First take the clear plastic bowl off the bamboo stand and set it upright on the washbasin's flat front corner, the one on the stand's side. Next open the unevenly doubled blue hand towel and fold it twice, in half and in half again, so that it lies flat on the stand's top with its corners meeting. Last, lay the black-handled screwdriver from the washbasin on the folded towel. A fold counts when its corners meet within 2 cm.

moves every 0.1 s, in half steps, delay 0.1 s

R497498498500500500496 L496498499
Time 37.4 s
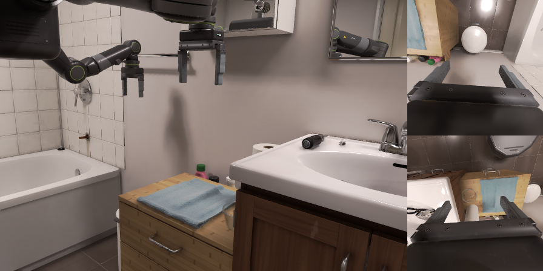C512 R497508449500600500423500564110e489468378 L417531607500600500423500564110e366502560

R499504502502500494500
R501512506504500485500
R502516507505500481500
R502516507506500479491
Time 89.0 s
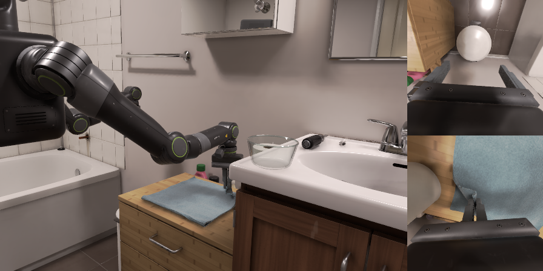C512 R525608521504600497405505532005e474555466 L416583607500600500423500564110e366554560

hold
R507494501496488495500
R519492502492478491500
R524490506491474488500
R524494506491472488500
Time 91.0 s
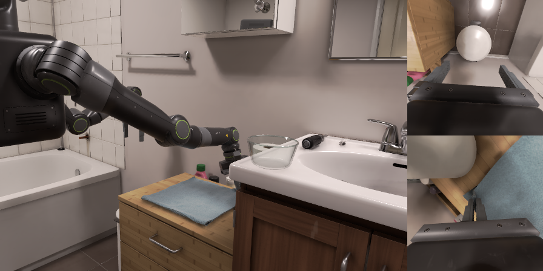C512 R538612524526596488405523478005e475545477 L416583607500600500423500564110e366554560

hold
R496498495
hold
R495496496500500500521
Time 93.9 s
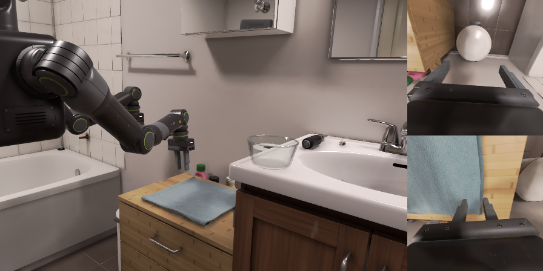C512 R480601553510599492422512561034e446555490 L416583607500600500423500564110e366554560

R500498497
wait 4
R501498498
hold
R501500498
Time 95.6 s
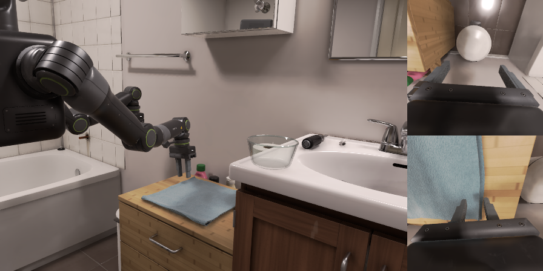C512 R482613555509599492421512561037e448552492 L416583607500600500423500564110e366554560

R501526498
R500520497
R498510496500500500497
R498504496500500500496
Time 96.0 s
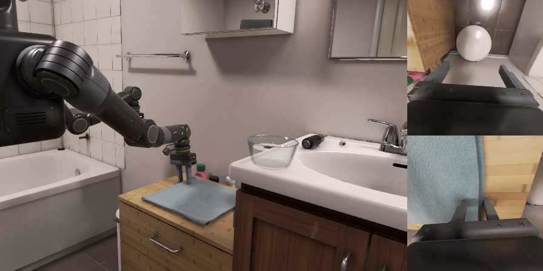C512 R482618556510599492421512561037e448549493 L416583607500600500423500564110e366554560

R499506494500500500490
hold
R499504494500500500497
hold
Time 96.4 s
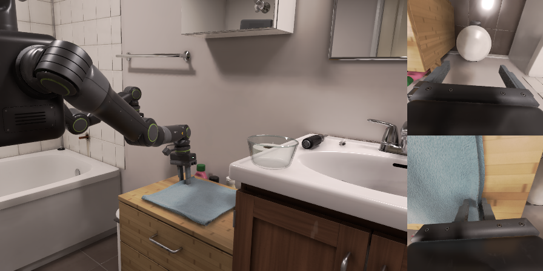C512 R482618556510599492421513561025e449549493 L416583607500600500423500564110e366554560

hold
hold
R501504493500500500490
R503504490
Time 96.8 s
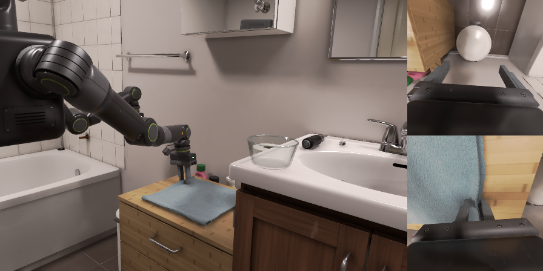C512 R483618556510599492421513561016e449549493 L416583607500600500423500564110e366554560

R504504488
R508504486
R508504486500500500492
R504504488500500500492
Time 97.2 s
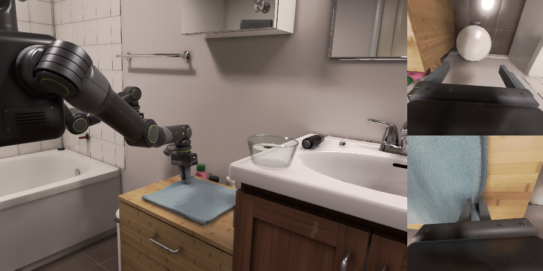C512 R484617554510599492422513561008e449550492 L416583607500600500423500564110e366554560

R497504490
R496500492
hold
R498500493
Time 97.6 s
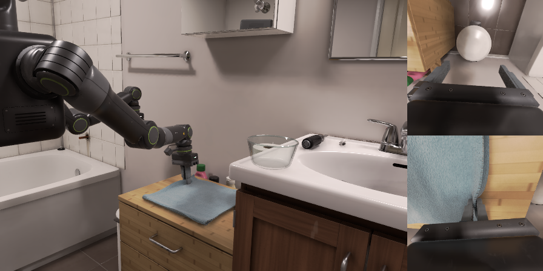C512 R484617554510599492421513561007e449551492 L416583607500600500423500564110e366554560

R499492492504502505500
R500482490509502515500
R503472490515502519500
R506466489518504522500 L500498497
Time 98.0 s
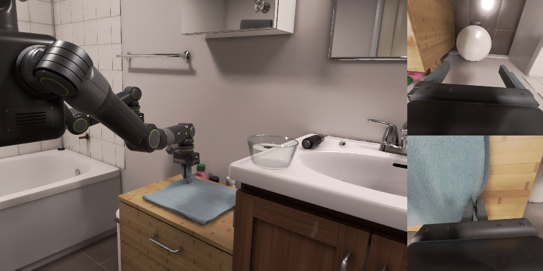C512 R485614553502600499422502562007e451555488 L416583607500600500423500564110e366554560

R506466489518504522500
R506468492517502521500
R504478495512502514500
R500488497
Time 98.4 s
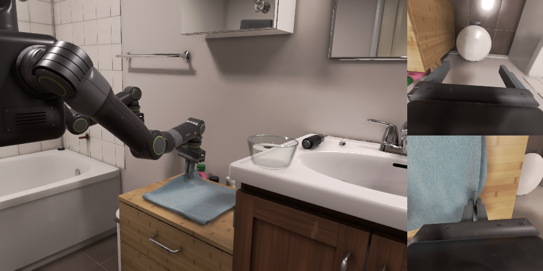C512 R486608552488599511424484563007e457557482 L416583607500600500423500564110e366554560

R498496499500500503500
R498498499
hold
hold
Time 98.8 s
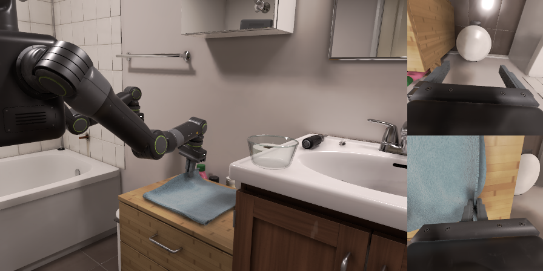C512 R486607552487599511424483563007e457557482 L416583607500600500423500564110e366554560

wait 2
R503492492510500510500
R510486487518500519500
R514484485520500526500
R514484485524500528500
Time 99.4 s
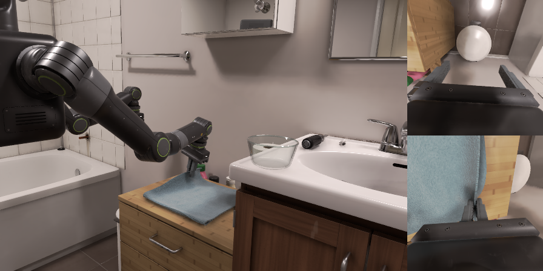C512 R488605550475595521427468560007e462558477 L416583607500600500423500564110e366554560

R520486480524500528500
R528486474522500527500
R536488467522500527500
R542492462522500524500
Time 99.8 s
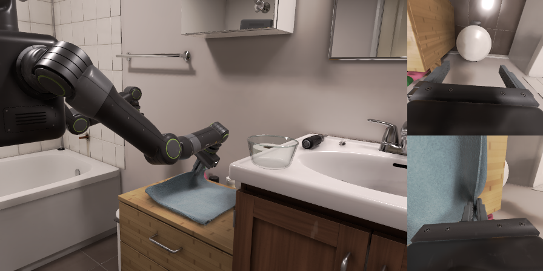C512 R494603545456583536436444553007e471557468 L416583607500600500423500564110e366554560

R553498455507502508500
R558500449493500489500
R549502457483500479500
R540504465480500477500
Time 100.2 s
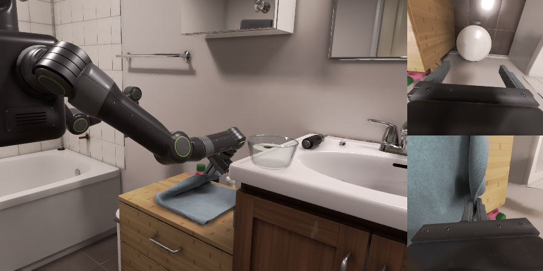C512 R506603535459585534435447554007e477554463 L417583607500600500423500564110e366554560

R532502472480500474500
R532502472476500472500
R531502473476500472500
R532502475476500472500
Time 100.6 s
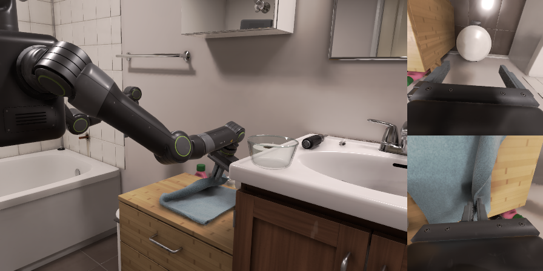C512 R514604529477595519427470561007e477554464 L416583607500600500423500564110e366554560

R534504473479500471500
R534504473482500468500
R535506471483500466500
R535506471483502466500
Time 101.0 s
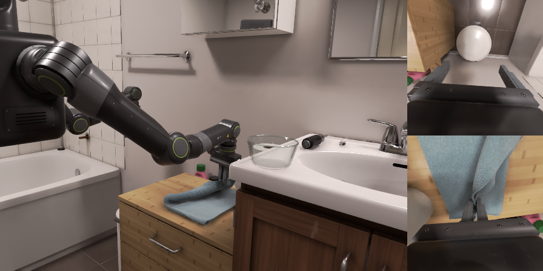C512 R522606524500600505423497564007e474557465 L417583607500600500423500564110e366554560

R538510471485502468500
R539514472483500469500
R536518473485500473500
R528518476490500477500
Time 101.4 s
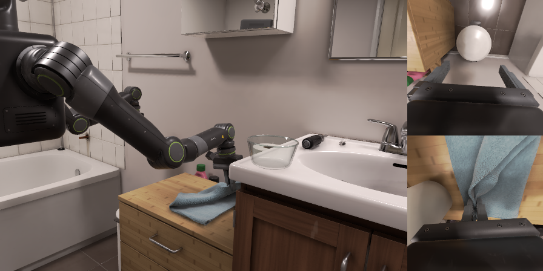C512 R530609518522597493425521563007e472559465 L416583607500600500423500564110e366554560

R517510485495500486500
hold
R500498497498500499500
R498498499
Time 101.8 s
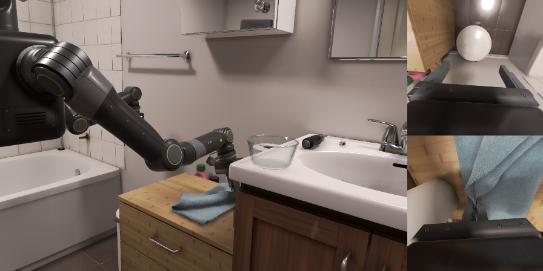C512 R533611516528596491427527563007e471560464 L416583607500600500423500564110e366554560

hold
hold
hold
R498498499500500500519
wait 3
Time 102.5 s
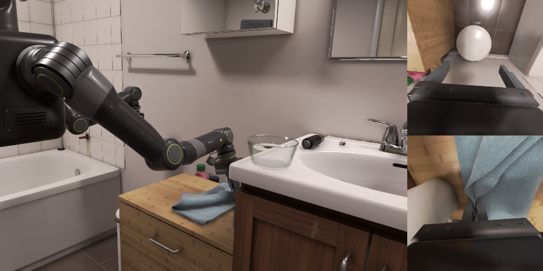C512 R533611516527596490427527562012e471560465 L416583607500600500423500564110e366554560

hold
hold
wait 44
R497494498
R497478498
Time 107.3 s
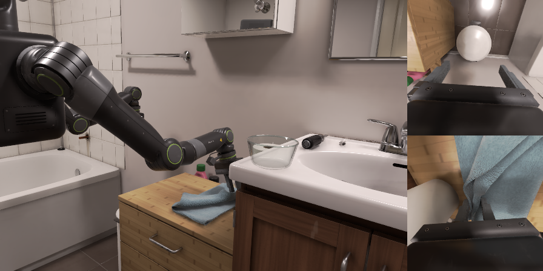C512 R533611516527596490427527562026e471560465 L417583607500600500423500564110e366554560

R495460496501502498500
R482446491506508502500
R464444485511514506500
R447452477517520508500
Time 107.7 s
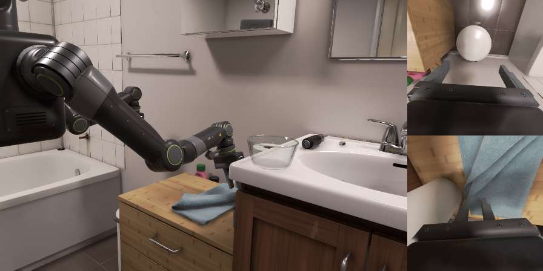C512 R530602515526596492429525566026e471562461 L416583607500600500423500564110e366554560

R436462475520524510500
R436472478520528510500
R441480482515530509504
R443488486515532507500
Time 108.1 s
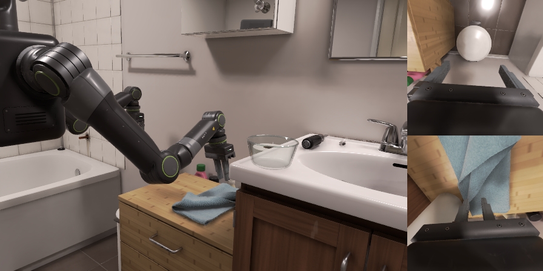C512 R517594510520598502442510581026e468569453 L416583607500600500423500564110e366554560

R443494489518532504506
R453498492514526501500
R465498493513520500500
R471498495513516500500
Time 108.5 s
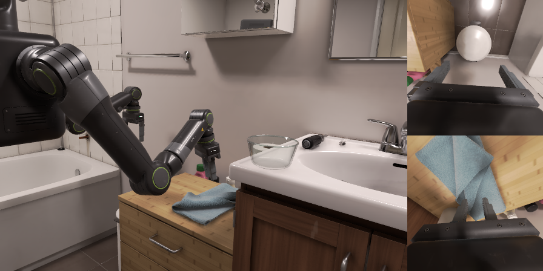C512 R507593508519598509460499592032e461574448 L416583607500600500423500564110e366554560

R469498494513516500500
R458496492515522504500
R449496491516528505504
R451496492515528507500
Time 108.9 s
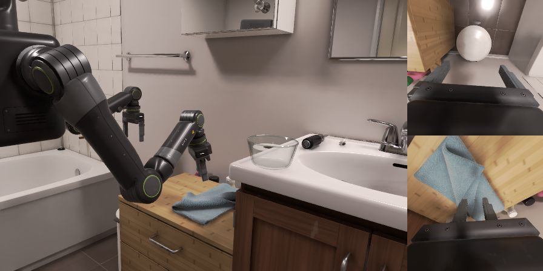C512 R499593507520597517475489596032e455579444 L417583607500600500423500564110e366554560

R458496492511524509500
R475498496
R491500498502504501500
hold
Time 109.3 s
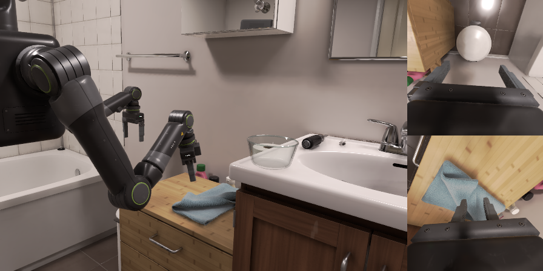C512 R491592506518596520489481598036e450581443 L416583607500600500423500564110e366554560

hold
hold
hold
R502510501498508503500
R504522505497516508500
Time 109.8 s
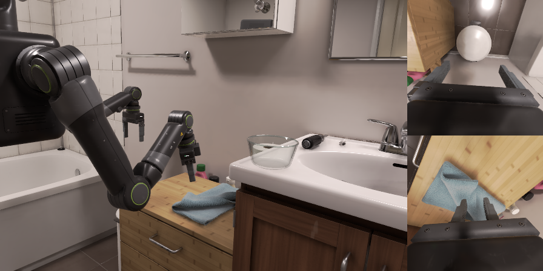C512 R492593506518596519492482598036e450581444 L416583607500600500423500564110e366554560

R502530507494520511500
R502530507493520512500
R502530507490522513500
R502530507488522516500
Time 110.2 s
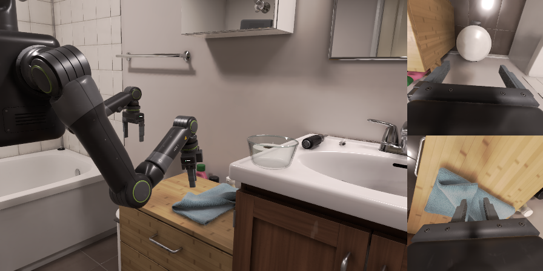C512 R493600508512599511509488599036e451580447 L416583607500600500423500564110e366554560

R501532506488516516500
R502530504487510513500
R500532500490506510500
R498530499494502508500
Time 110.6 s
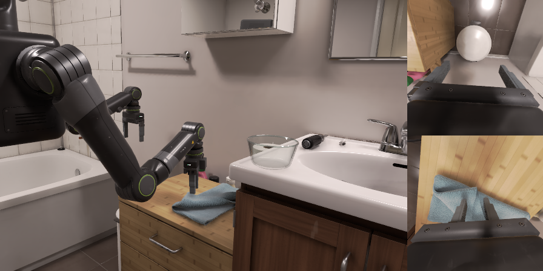C512 R493608509502600501519498598036e454577451 L416583607500600500423500564110e366554560

R498530499
R498526499
R498516499
hold
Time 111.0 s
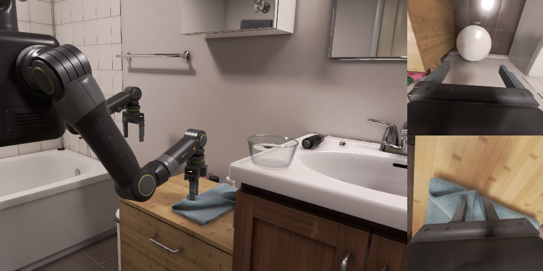C512 R493613509500600500519500598036e453578451 L416583607500600500423500564110e366554560

hold
R500498497500500500490
hold
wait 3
R498500499
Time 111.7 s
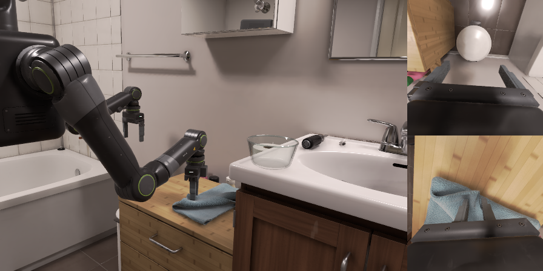C512 R493613509500600500519500598026e453578451 L416583607500600500423500564110e366554560

R498500499500500500490
R498500496
R497500490500500500497
R497500488
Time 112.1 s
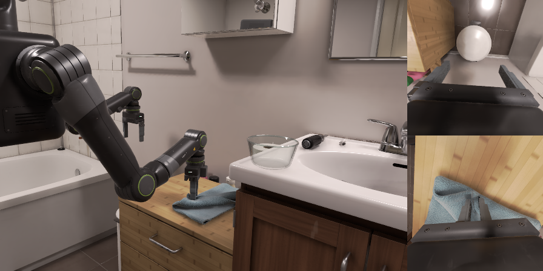C512 R493613508500600500519500598014e453578450 L416583607500600500423500564110e366554560

R497498488501500498493
R497498490501500498493
R498496496
R500494497
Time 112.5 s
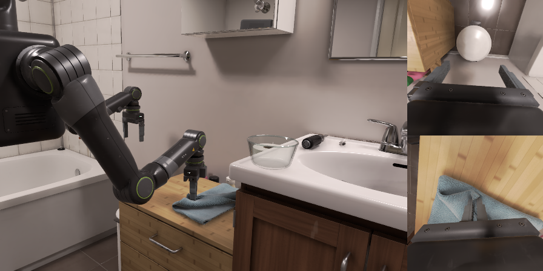C512 R493613506500600500519500598007e452579448 L416583607500600500423500564110e366554560

R498492499
R498492499
R498492499500498500500
R501482496502494497500
